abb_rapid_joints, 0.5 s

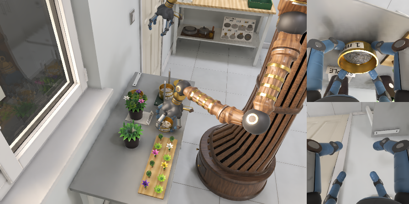R joints 71 71 -87 118 57 -90 13, 676 -399 339, 35 -9 -93, 82 51 26, 111, tips 0 -65 178, 64 0 178, 0 66 179, -65 0 178. L joints 71 49 -115 109 29 -75 11, 597 249 33, 30 2 -95, -72 66 -21, 98, tips 0 59 178, 58 1 178, 0 -59 178, -59 0 178. Torso joints 460. Camera 617 1286 1098, 4 -75 -66, -100 -6 2
T_ROB_R: MoveAbsJ [71.4,71.4,-87.1,117.8,56.6,-89.7,12.6], vmax, fine, tool0;
T_ROB_R: g_MoveTo 110.5;
T_ROB_R: Set_thumb [0.0,-64.6,178.4];
T_ROB_R: Set_index [64.5,-0.1,178.4];
T_ROB_R: Set_middle [-0.1,65.5,179.2];
T_ROB_R: Set_ring [-64.7,0.3,178.4];
T_ROB_L: MoveAbsJ [71.2,48.6,-114.7,108.9,28.7,-74.9,10.5], vmax, fine, tool0;
T_ROB_L: g_MoveTo 97.7;
T_ROB_L: Set_thumb [0.0,58.6,178.4];
T_ROB_L: Set_index [58.4,0.6,178.2];
T_ROB_L: Set_middle [0.3,-58.7,178.3];
T_ROB_L: Set_ring [-58.7,-0.1,178.4];
Set_torso [459.6];

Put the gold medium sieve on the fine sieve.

T_ROB_R: g_MoveTo 110.4;
T_ROB_R: Set_thumb [0.0,-65.1,178.4];
T_ROB_R: Set_index [64.8,-0.1,178.5];
T_ROB_R: Set_middle [-0.1,65.4,179.2];
T_ROB_R: Set_ring [-65.0,0.4,178.4];
T_ROB_L: MoveAbsJ [70.3,53.5,-109.5,117.7,35.0,-82.0,10.0], vmax, fine, tool0;
T_ROB_L: g_MoveTo 82.7;
T_ROB_L: Set_thumb [0.0,47.6,175.8];
T_ROB_L: Set_index [42.7,0.3,174.8];
T_ROB_L: Set_middle [-0.5,-42.8,174.4];
T_ROB_L: Set_ring [-42.3,-0.3,174.9];
